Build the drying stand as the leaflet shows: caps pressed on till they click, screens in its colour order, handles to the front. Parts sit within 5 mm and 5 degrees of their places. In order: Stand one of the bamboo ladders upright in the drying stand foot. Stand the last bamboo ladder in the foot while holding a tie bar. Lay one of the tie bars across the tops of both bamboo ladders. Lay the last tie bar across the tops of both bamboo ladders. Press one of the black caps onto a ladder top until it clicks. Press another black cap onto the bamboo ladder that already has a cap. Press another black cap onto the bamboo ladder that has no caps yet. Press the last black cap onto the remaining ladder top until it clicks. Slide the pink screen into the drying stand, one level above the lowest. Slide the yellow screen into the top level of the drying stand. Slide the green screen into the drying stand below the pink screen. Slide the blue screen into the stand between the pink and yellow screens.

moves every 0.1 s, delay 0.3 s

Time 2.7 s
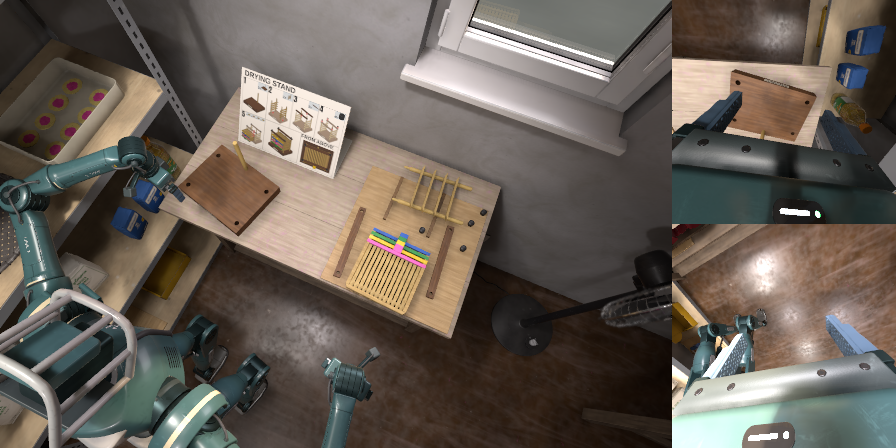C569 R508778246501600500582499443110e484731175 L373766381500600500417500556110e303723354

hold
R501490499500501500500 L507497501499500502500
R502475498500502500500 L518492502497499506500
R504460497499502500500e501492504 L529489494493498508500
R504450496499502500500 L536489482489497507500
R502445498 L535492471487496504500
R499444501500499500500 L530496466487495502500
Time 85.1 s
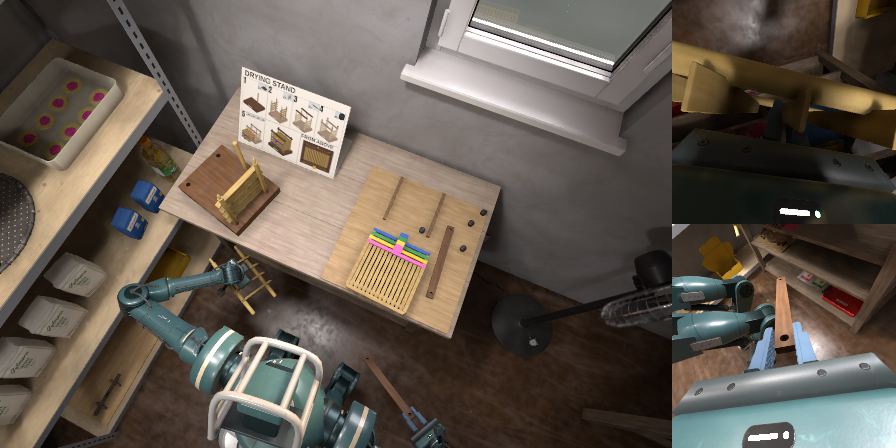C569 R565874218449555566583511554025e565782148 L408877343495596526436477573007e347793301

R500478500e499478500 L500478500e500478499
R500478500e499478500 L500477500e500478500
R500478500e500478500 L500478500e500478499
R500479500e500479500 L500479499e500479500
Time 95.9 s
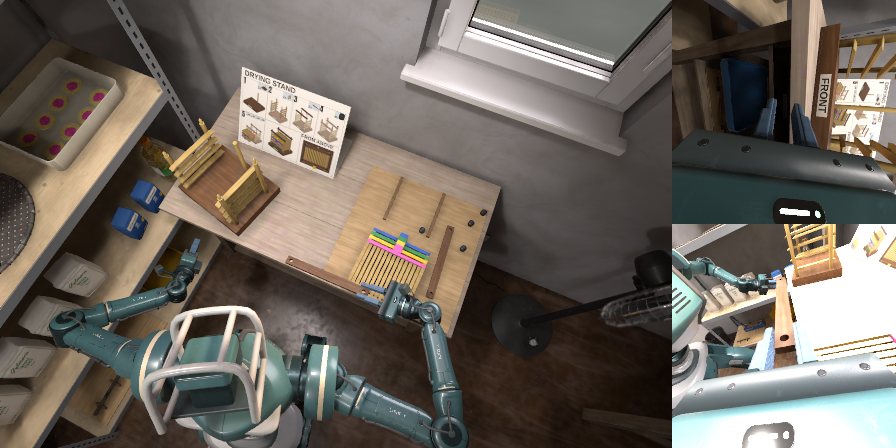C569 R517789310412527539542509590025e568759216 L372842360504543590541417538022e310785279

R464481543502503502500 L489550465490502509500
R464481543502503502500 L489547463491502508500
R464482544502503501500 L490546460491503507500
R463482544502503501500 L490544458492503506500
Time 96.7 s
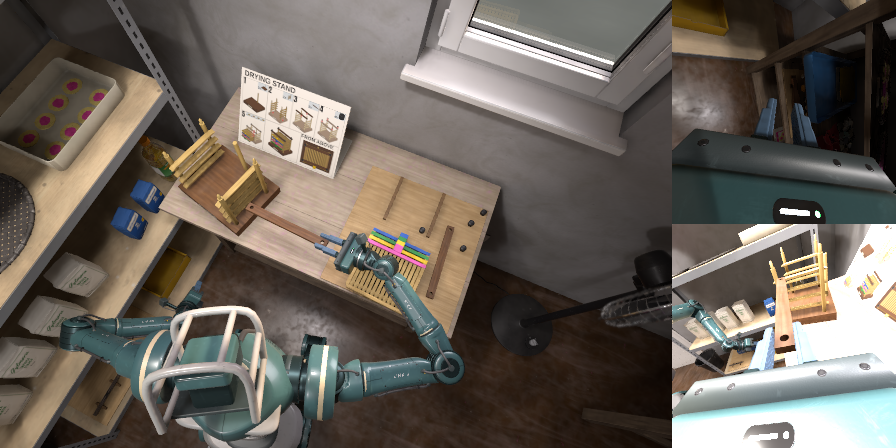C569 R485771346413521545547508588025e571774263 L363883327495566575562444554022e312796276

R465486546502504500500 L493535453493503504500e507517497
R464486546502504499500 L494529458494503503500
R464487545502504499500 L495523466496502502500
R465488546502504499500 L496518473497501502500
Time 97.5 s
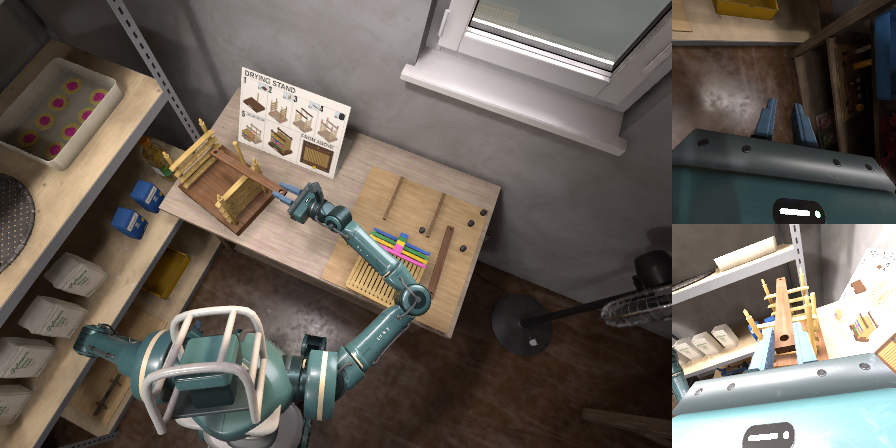C569 R454758383418519554555505583025e547764302 L358908294493576564571459557022e317808272

R468494543503504499500
R477506532
R489518518
R498518509501502500500
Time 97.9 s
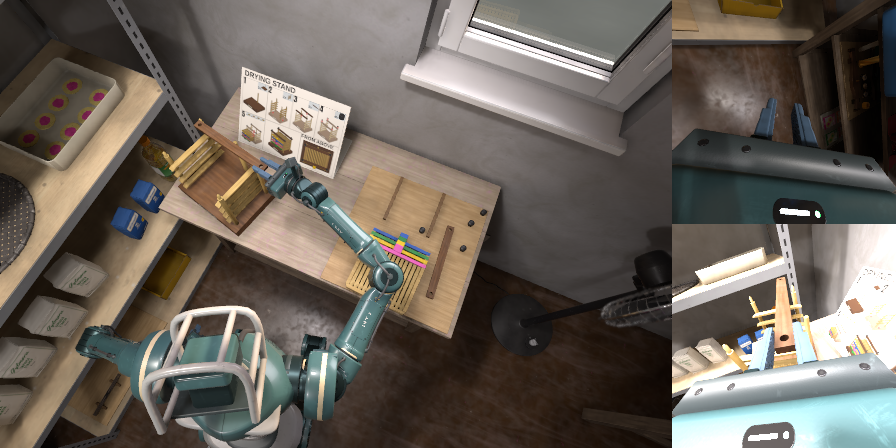C569 R439753401421518558559502580025e527761315 L357910292493577564572460557022e317808271

R500509504
hold
hold
hold
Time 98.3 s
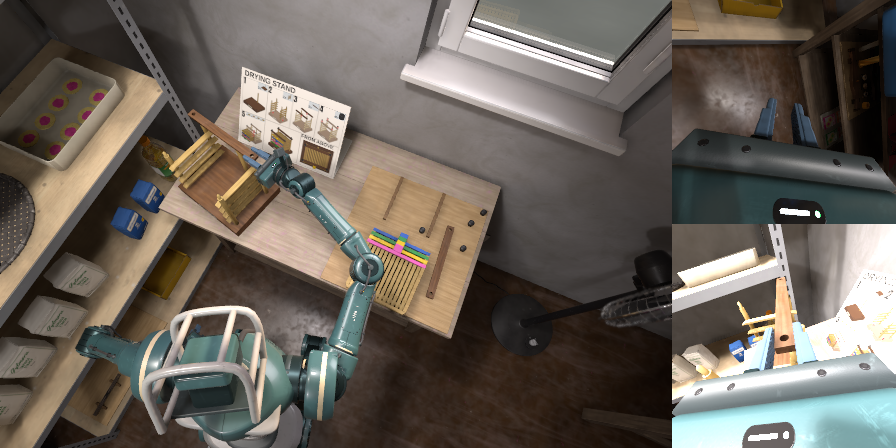C569 R435758408422517561562501579025e522764317 L357909293493577564572460557022e317808271

R500500500
hold
hold
R501500500
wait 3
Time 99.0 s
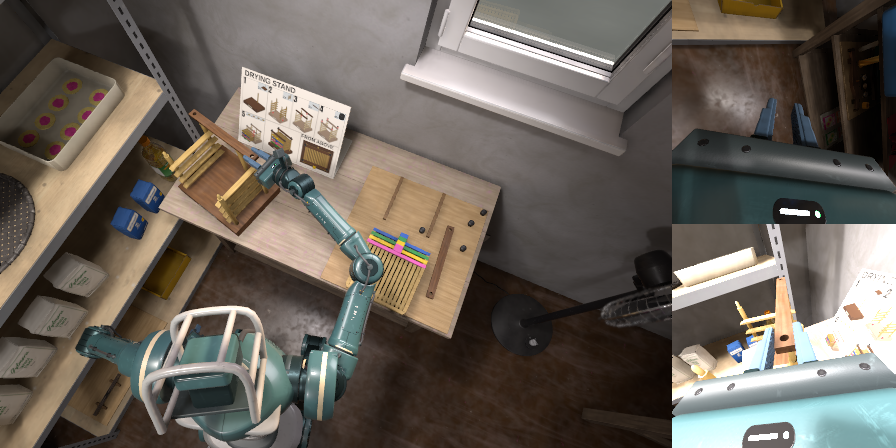C569 R435759409423517561562501579025e522764317 L357909293493577564572460557022e317808271

R502499499499500499500
R503497499498500498500
R504496499497500497500
R503497500497501497500
R502501500
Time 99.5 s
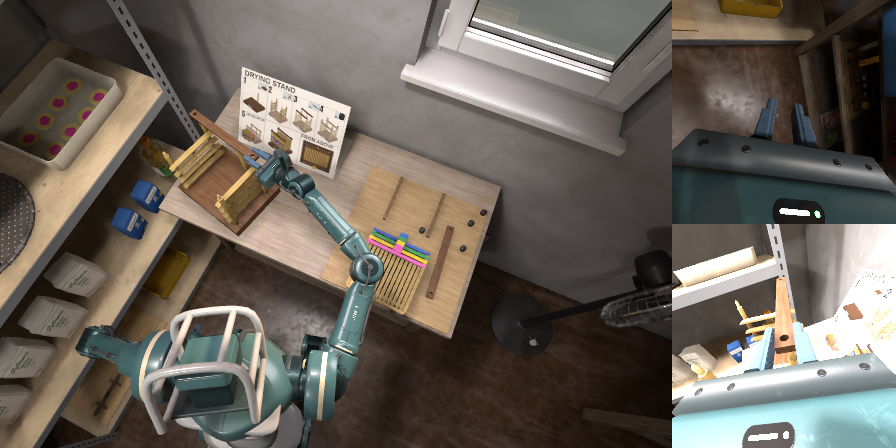C569 R435759408423518561562501579025e522763317 L357909293493577564572460557022e317808271

R501505500500500499500
R500508500
R500507500
R498505501499500500500
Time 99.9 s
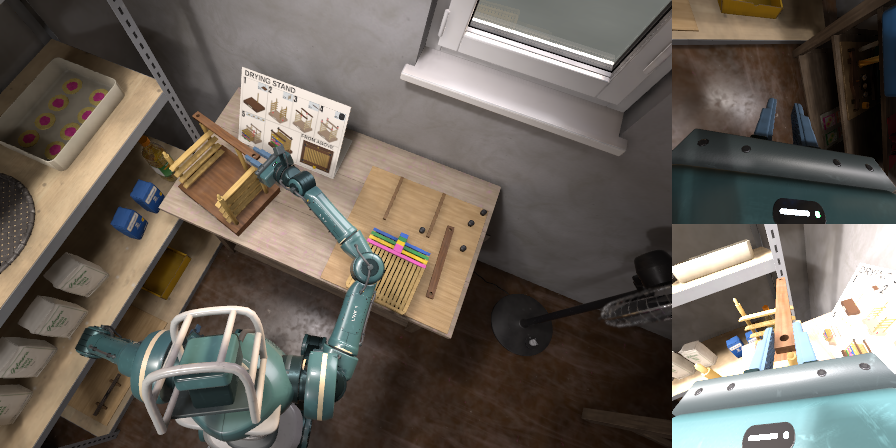C569 R436758408424523561563501578025e523760317 L357909293493577564572460557022e317808271

R497503503
R496501503500500500500
R497501502
R499503501501500501500
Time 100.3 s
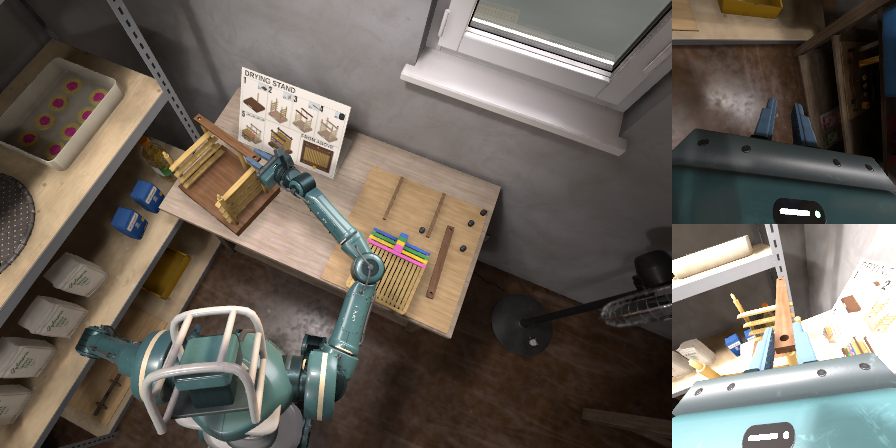C569 R436761408424524560562502578025e522761317 L357909293493577564572460557022e317808271

R500505500502500502500
R500507500502500502500
R500508500502500502500
R500511500502500502500
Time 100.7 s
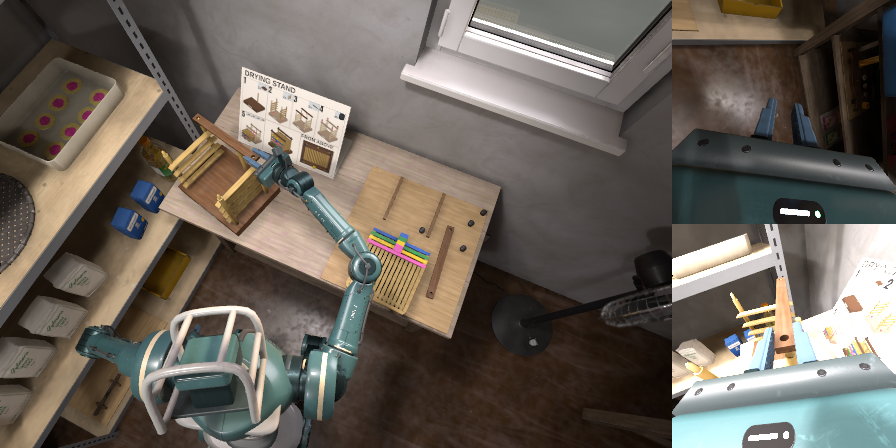C569 R435762409424523560562501578025e521763317 L357909293493577564572460557022e317808271

R500513500501500502500
R500510500501500502500
R499505500
R500502500
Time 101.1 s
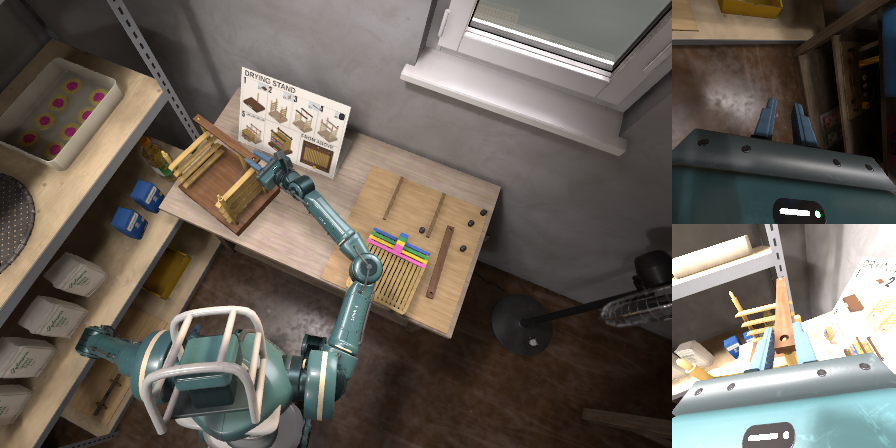C569 R435765409423520561562501578025e522766317 L357909293493577564572460557022e317808271

hold
hold
R500500500500500500516
hold
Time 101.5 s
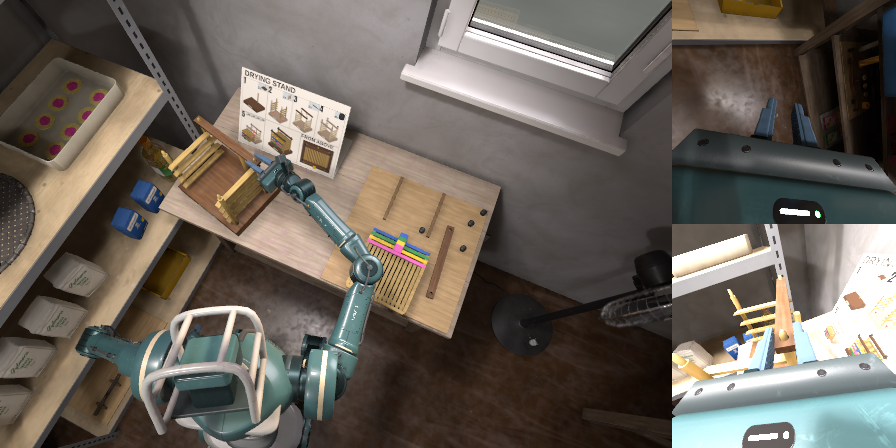C569 R435768409423518561562501578025e522768317 L357909293493577564572460557022e317808271

hold
hold
hold
hold
R513498490
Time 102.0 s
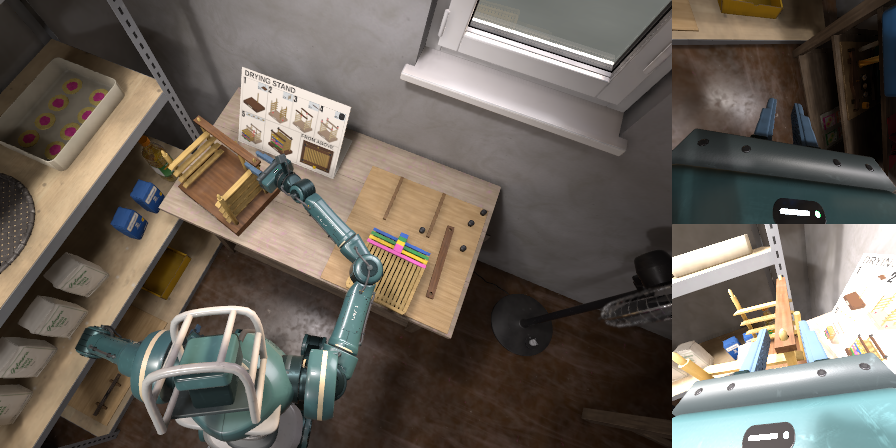C569 R435768409423518561562501578041e522769317 L357909293493577564572460557022e317808271

R526495480500501501500
R539492474502504505500
R541493472504506510500e548482471
R542497474504509512500e542468468
R542498476503511513503e533464468
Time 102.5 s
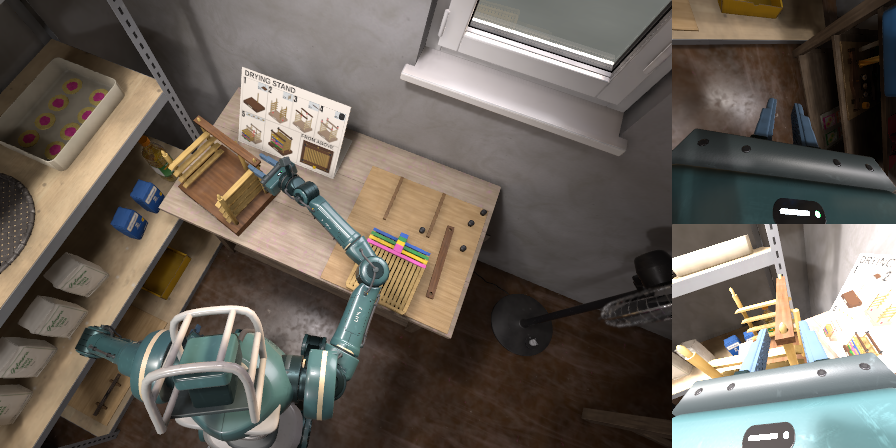C569 R442767404424517562563502577041e534765312 L357909293493577564572460557022e317808271

R545501478501514512500e529474468
R549502478500516512500e530489467
R552505478498518510500
R550507478496518508500e525497467
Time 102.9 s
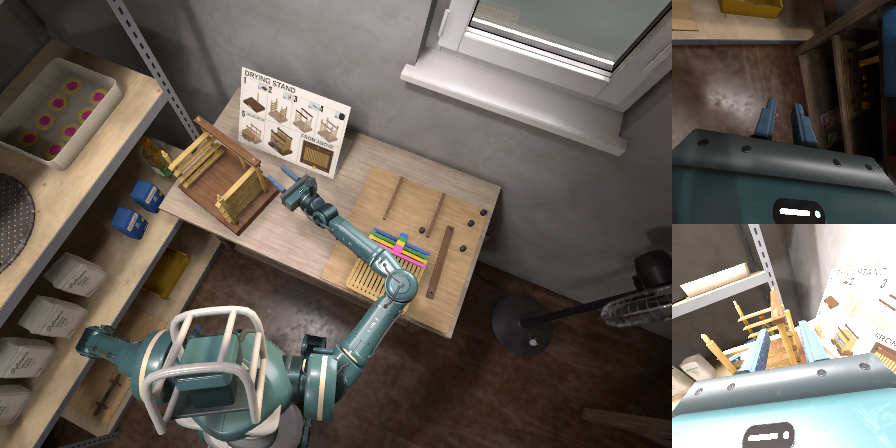C569 R459765394431501573572509568044e549753299 L357910292493577564572460557022e317808271

R548507480494518506500e521496468
R547509481492518505500e519497469
R546509482491517503500e516498470
R544510483490517502500e515501471
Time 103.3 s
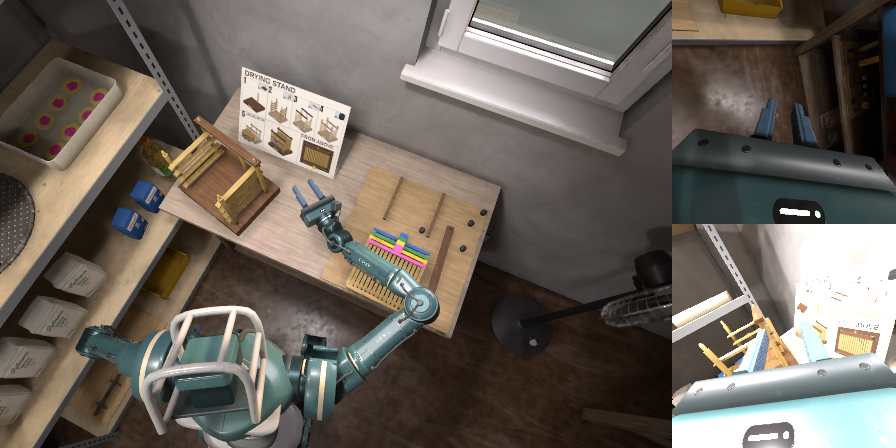C569 R480768384452496588585523548044e560751285 L357910293493577564572460557022e317808271

R543510484489517502500e513505473
R541511484489517502500e512507475
R540511484488516501500e509508478
R539512485487516500500e509510480
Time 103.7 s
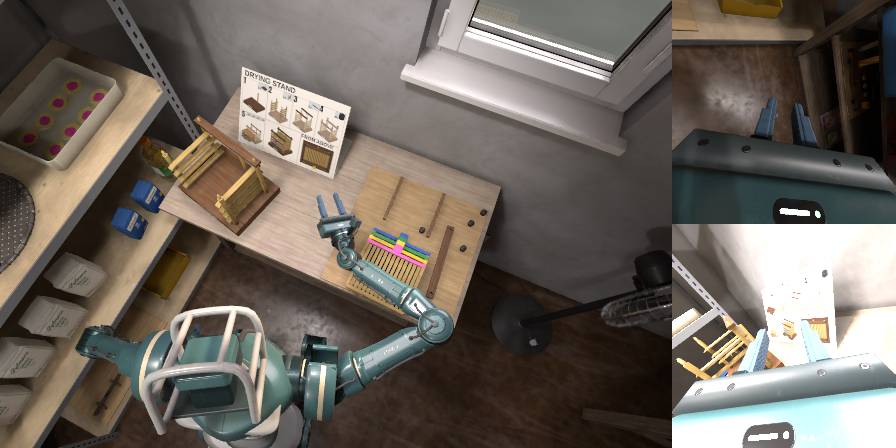C569 R499772376475506597592532522044e567752272 L357909293493577564572460557022e317808271

R539513485487516500500e507507482
R540515484486515500500
R541514482485514500500
R543515481484514500500
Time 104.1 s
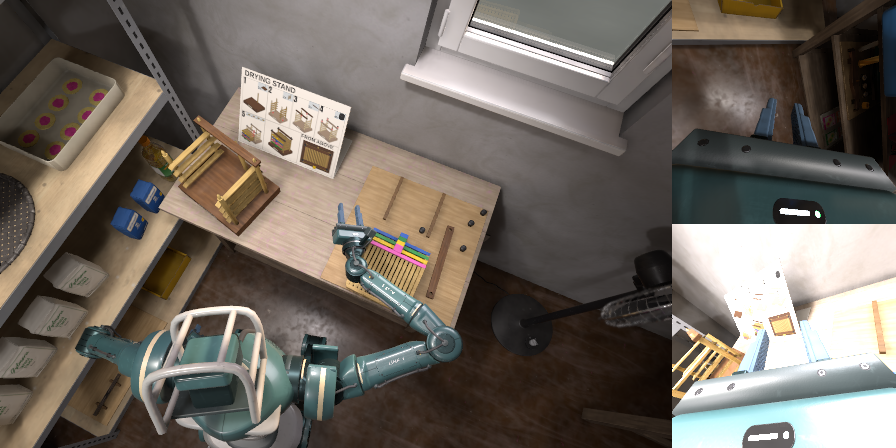C569 R513775371495521598594534498044e570755265 L357909293493577564572460557022e317808271

R545516480484513500500
R547517479483511499500
R550519476482509499500
R550520475481507500500
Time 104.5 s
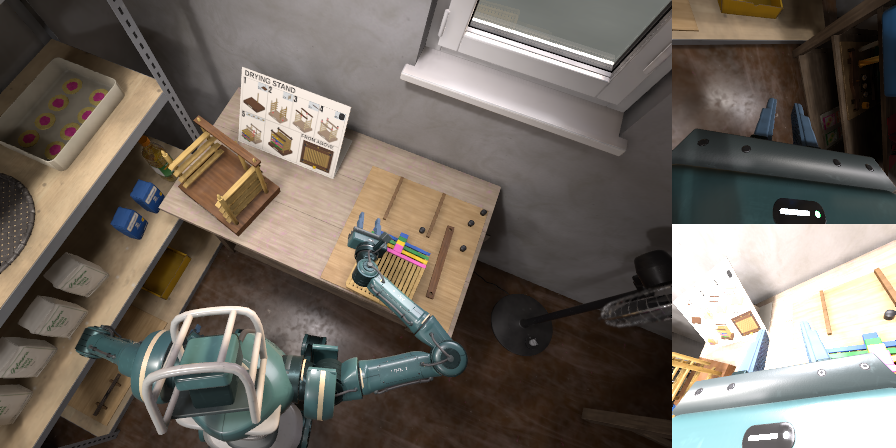C569 R533783362516543589590531469044e572758255 L357909293493577564572460557022e317808271

R550521475481504500500
R551521475480502500500
R551522475480499500500
R550522475481496501500
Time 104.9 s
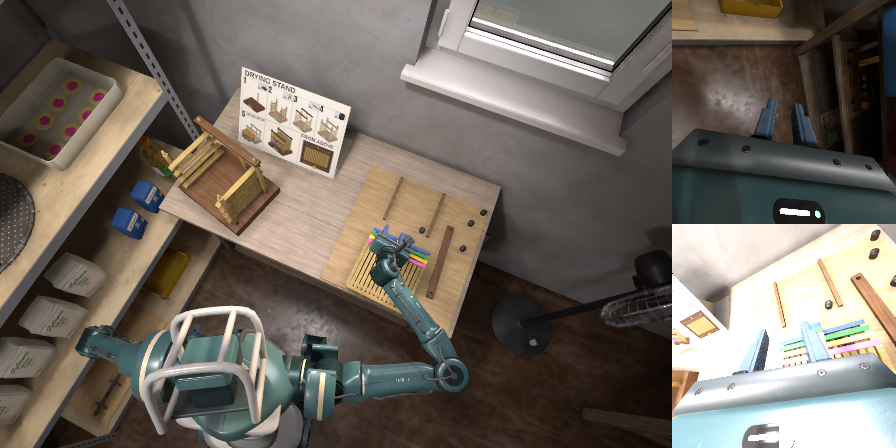C569 R553791352526564572585520452044e574765246 L357909293493577564572460557022e317808271

R547522476481493501500
R545521477482491502500
R541525481484490502500
R536532487487490502500
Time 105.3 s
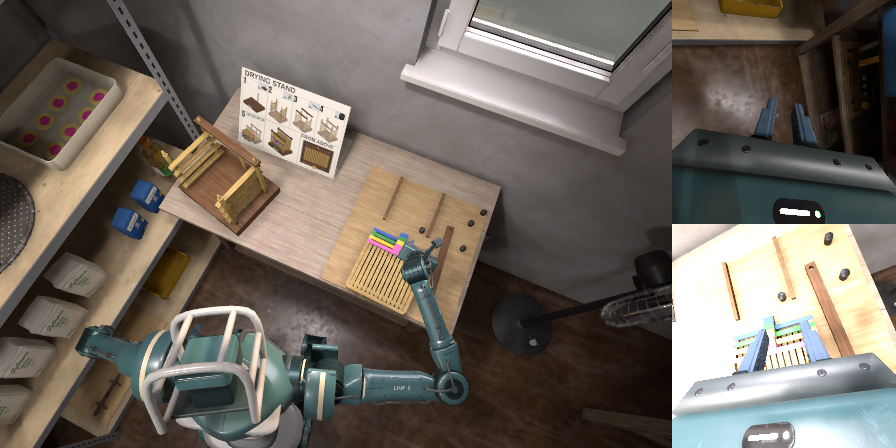C569 R572799343524580555586508450044e574769241 L357909293493577564572460557022e317808271

R526532496491493501500
R515529503
R505520506499499500500
R501511504
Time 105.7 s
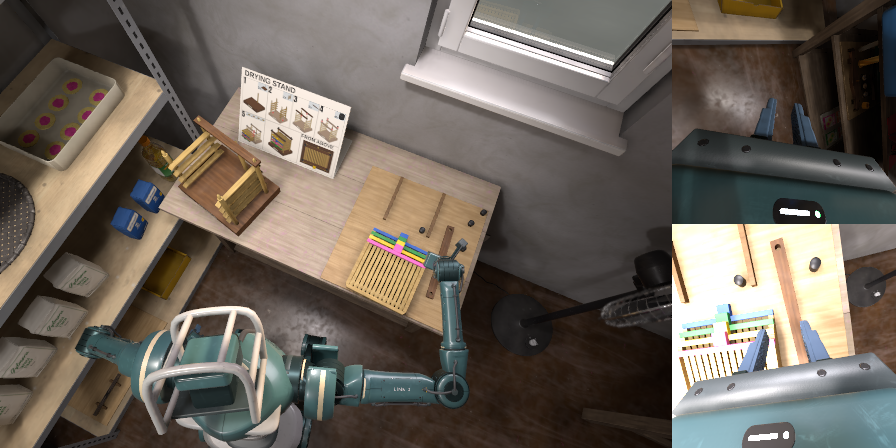C569 R590812335514592537593501463044e574769242 L357909293493577564572460557022e317808271

R500503502
hold
R500500500
hold
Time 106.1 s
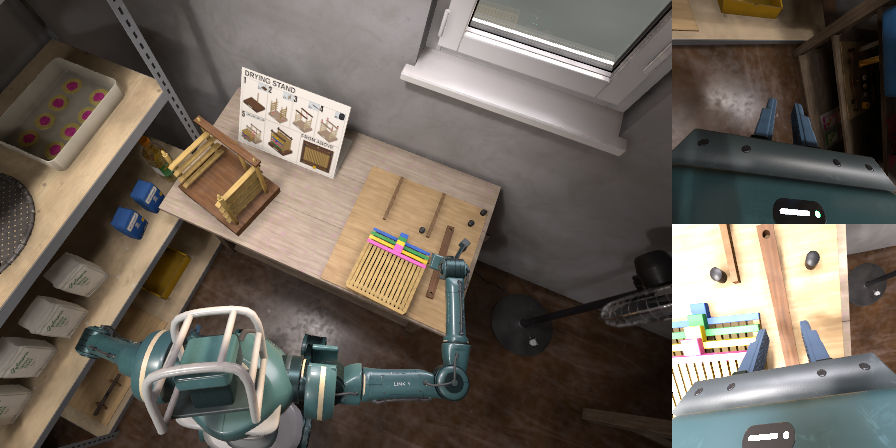C569 R593819337513593535593500464044e574768244 L357909293493577564572460557022e317808271

hold
R502510504
R504523510501501500500
R504531512
R504530511501501500500
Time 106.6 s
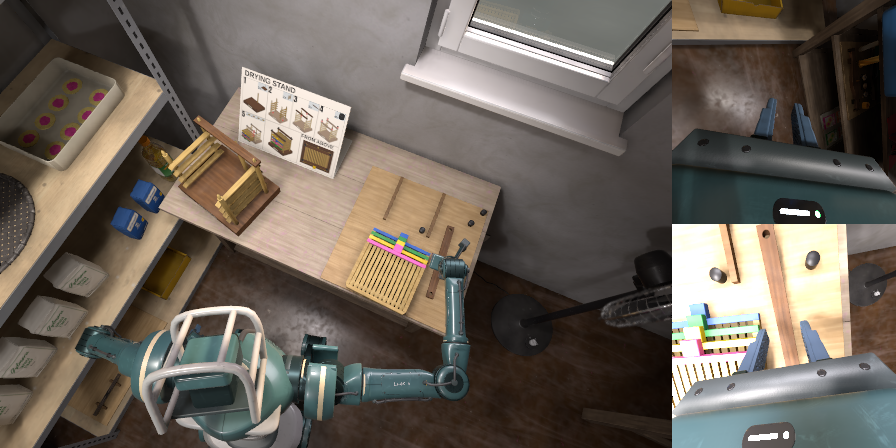C569 R593820337514593535593500464044e574768244 L357909293493577564572460557022e317808271

R503520508
hold
hold
R500500499500500500460
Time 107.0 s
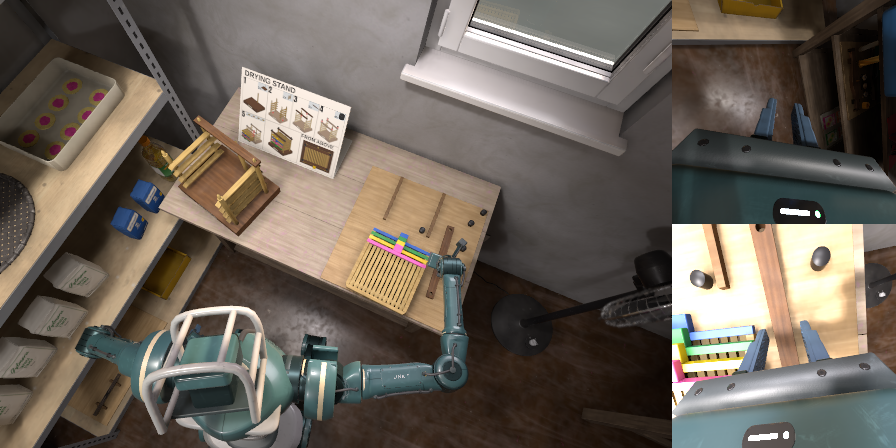C569 R595831342514592536593500463044e574767250 L357909293493577564572460557022e317808271

R500500500500500500460
R500500500500500500460
R500500500500500500466
hold
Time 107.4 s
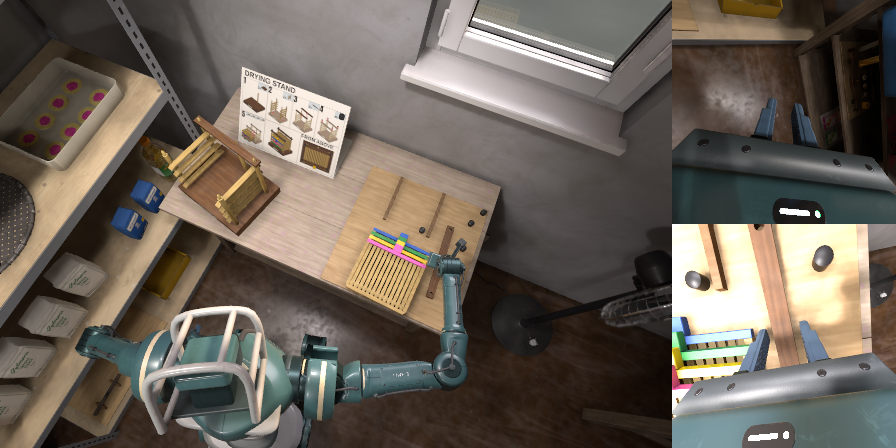C569 R595832342514592536593501463038e574767250 L357909293493577564572460557022e317808271

hold
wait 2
R499485500
R497470501500499500500
R488459505500497499500
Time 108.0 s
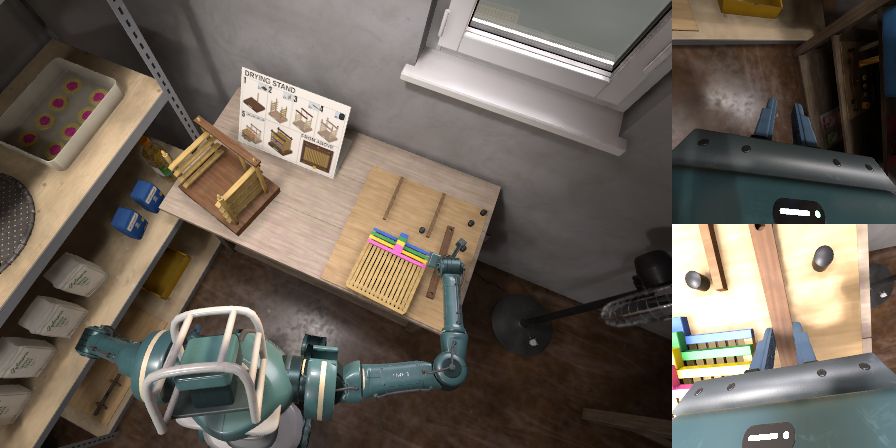C569 R595832342514592536593501463025e574767250 L357909293493577564572460557022e317808271

R477460509499494498500
R466468513498491498500
R462478514498489498500
R465486512498490498500
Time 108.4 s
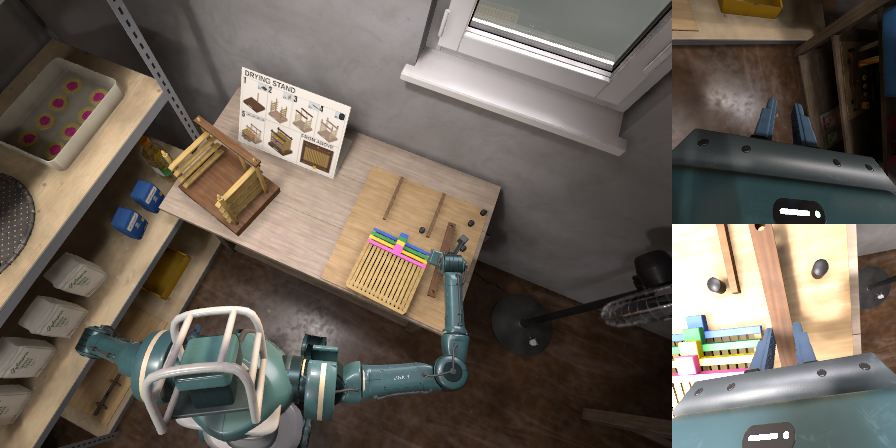C569 R591819343514592536594500465025e574766250 L357909293493577564572460557022e317808271

R474490509499492498500
R486496505
R495499501
hold
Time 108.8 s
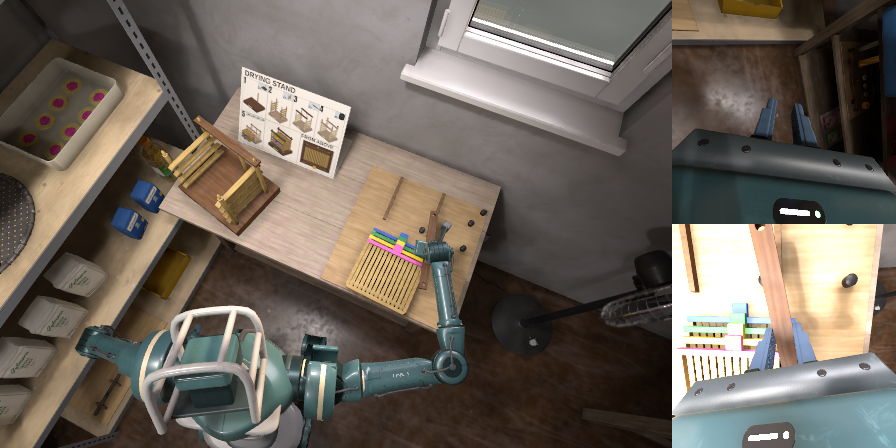C569 R577810348512593536598496479025e573763255 L357909293493577564572460557022e317808271

hold
hold
R500496500e500493500 L500496500e500494502
R500489500e500486500 L500489500e500487502
R500480501e500480501 L500481500e500480501
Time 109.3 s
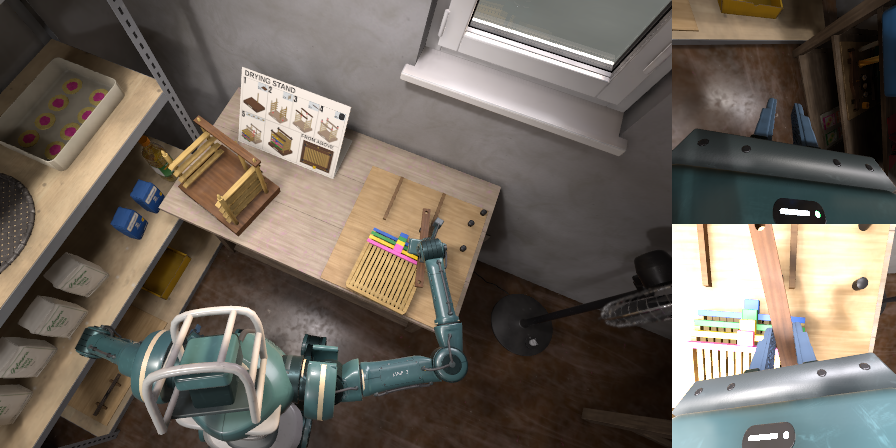C569 R575810349511593536598495481025e573763255 L357909293493577564572460557022e317808271

R500475500e500477501 L500475500e498475500
R500471500e500476500 L500471500e497472500
R500474500e500477500 L500474500e498474500
R500477500e500477500 L500477500e499476500
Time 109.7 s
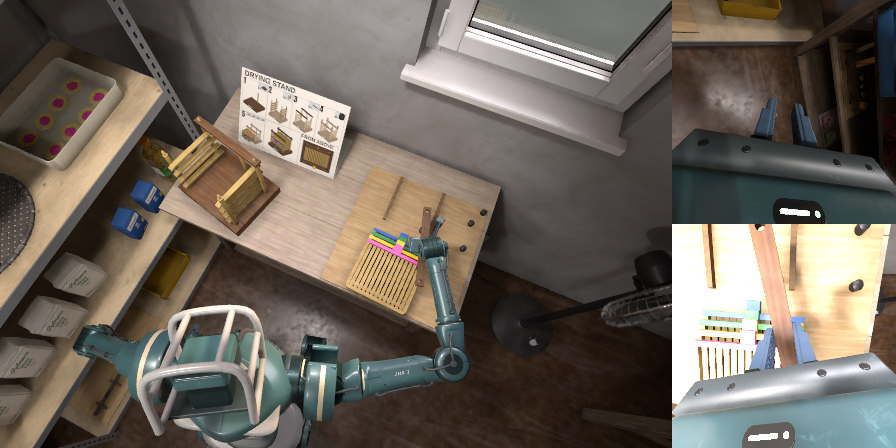C569 R575804349511593536598495481025e573755255 L357904292493577564572460557022e317801272

R500478500e500477500 L500479500e500478500
R500478500e500478500 L500479500e500478500
R500478500e500478500 L500478500e500478500
R500482500e500479500 L500481500e501480500
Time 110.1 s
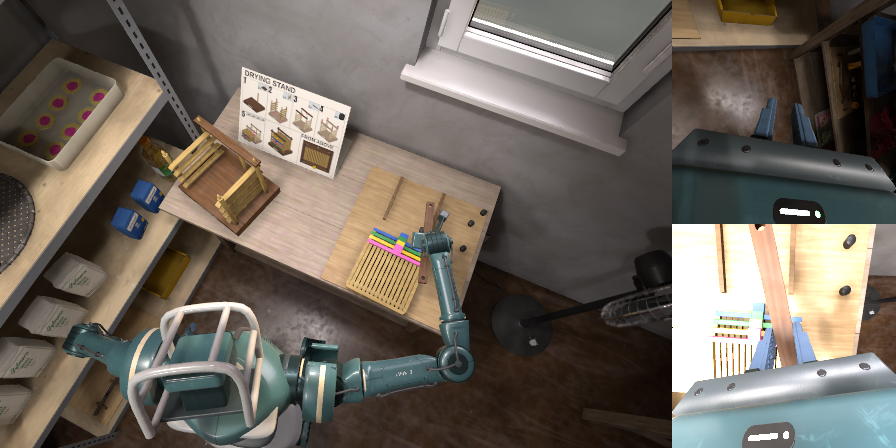C569 R575793349511593536598495481025e573746255 L357893293493577564572460557022e317791272

R500488500e500483500 L500488500e502485501
hold
hold
hold
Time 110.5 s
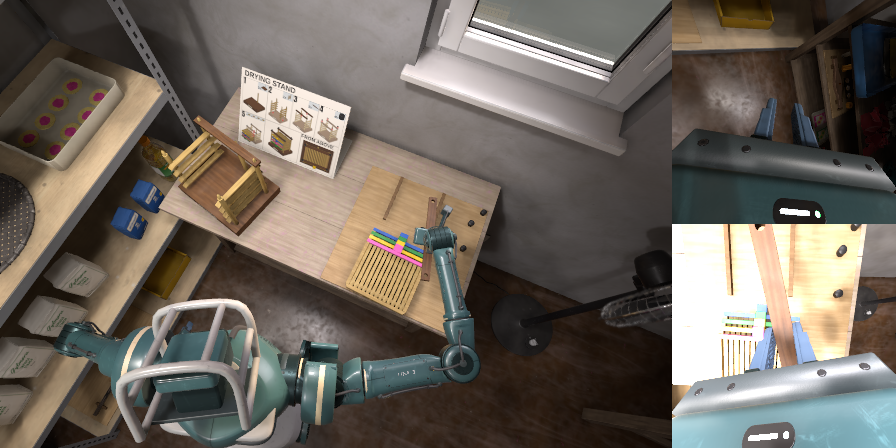C569 R575785349511593536598495481025e573737255 L357884293493577564572460557022e317783272

L500499500
hold
B502499502
B510499513
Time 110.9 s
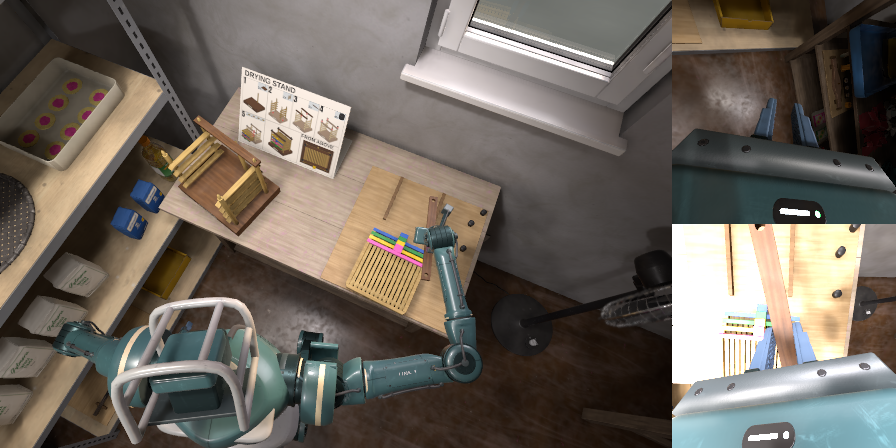C569 R575785349511593536598495481025e573737255 L357884292493577564572460557022e317783272

B522498530
B536498547
B546497559
B551497567
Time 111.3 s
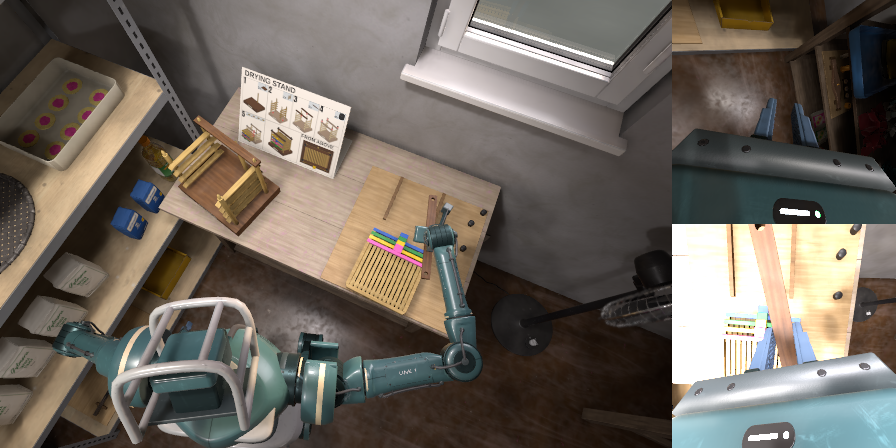C569 R573784354510593537598496483025e573737264 L357884293491577564570460558022e317783271

B553497569
B550497566
B544497558
B533498545
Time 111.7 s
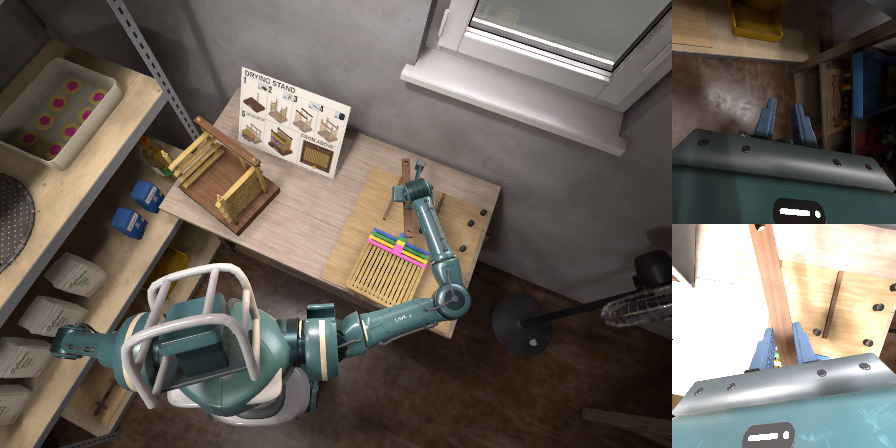C569 R553785395504593537600496501025e568737308 L350884297480577561559460570022e315783268

B521499528
hold
hold
hold
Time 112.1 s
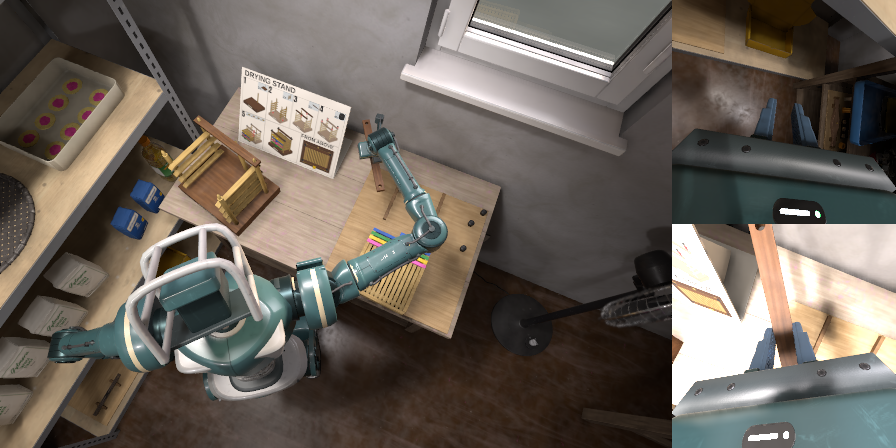C569 R529785428498593537599495516025e559737340 L344884300471577557548460578022e314783266

hold
hold
hold
hold
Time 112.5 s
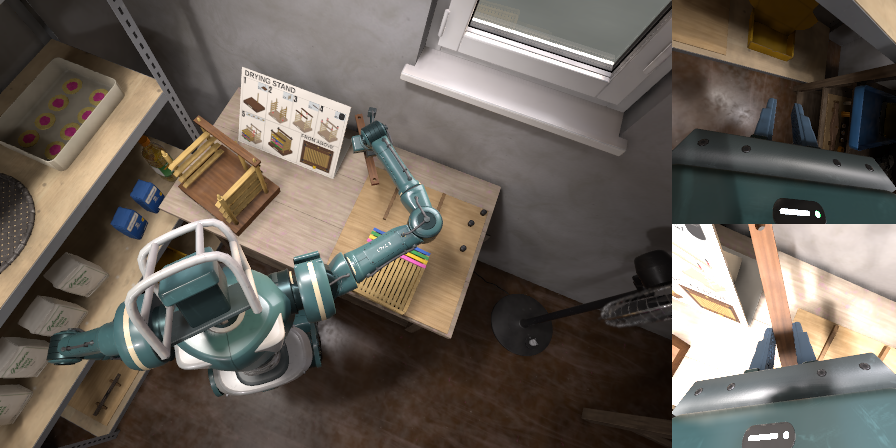C569 R528785429498593538598495517025e559737340 L344884299471577557547460578022e314783266

R501489490500503500500
R499478480499506500500
R487470473498507500500
R473469473498505499500
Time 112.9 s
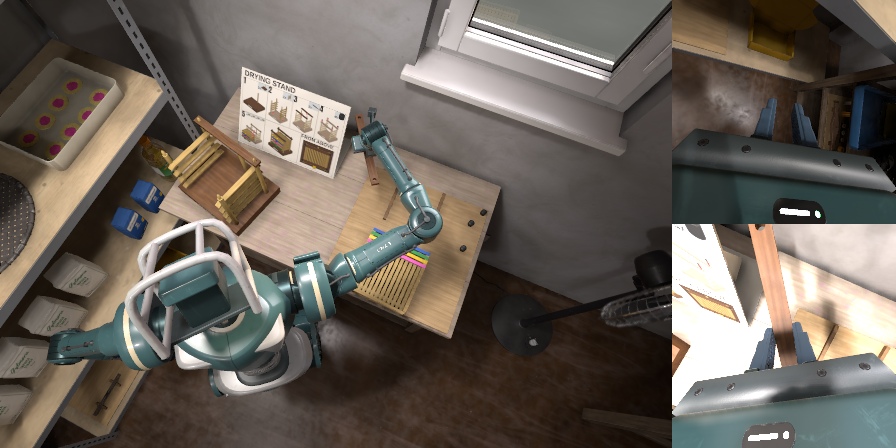C569 R528783428498593537599495515025e559737339 L344884300471577557547460579022e314783266

R459472476498502498500
R450477481498498497500
R445483487499495497500e483478523
R444488491499494497500e479475525
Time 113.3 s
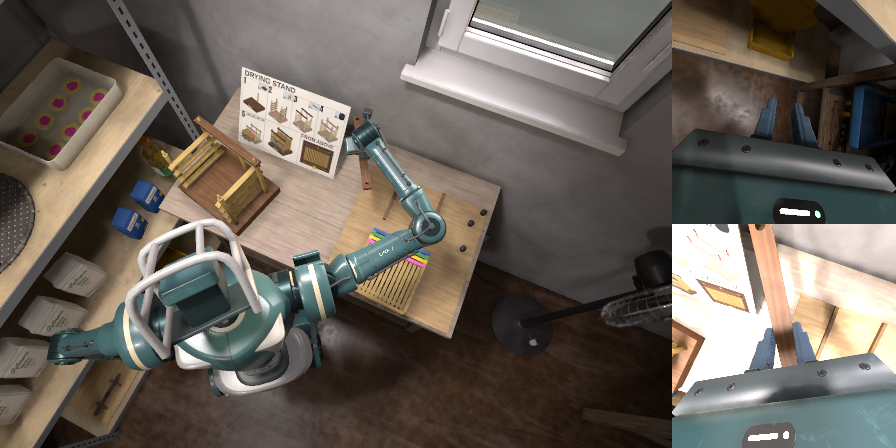C569 R521772418502593536600495508025e560737337 L344884300471577557547460578022e314783266

R444490493499493497500
R443492495499492497500
R442493497499491497500
R442494498499491498500e463478528
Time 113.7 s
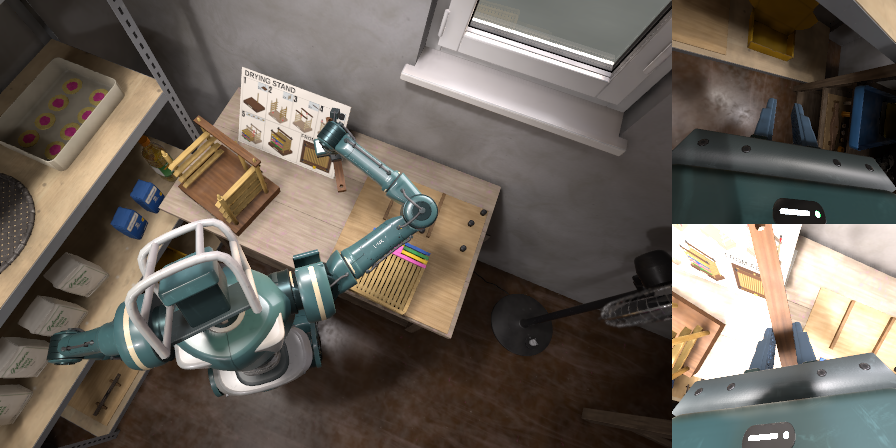C569 R495765413504594534598490516025e551726349 L344884299471577557547460578022e314783266

R441494498500491498500e460479526
R442495498500491498500e459482523
R442495497500490498500e455485522
R442495496499490499500e454487519
